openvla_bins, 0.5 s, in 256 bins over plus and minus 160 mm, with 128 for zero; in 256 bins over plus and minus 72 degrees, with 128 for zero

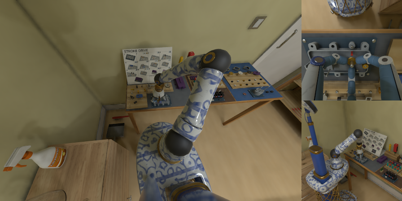R 60 -3 859, 1 54 84, -91 -35 23, 22, tips 0 -19 133, 17 9 133, -16 9 133. Base. Head -14 57. Camera 729, 0 -54 -84

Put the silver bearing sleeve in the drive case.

111 97 112 128 126 124 29 128 131 127 125 126 126 131 127 126 128 128 128 128 128
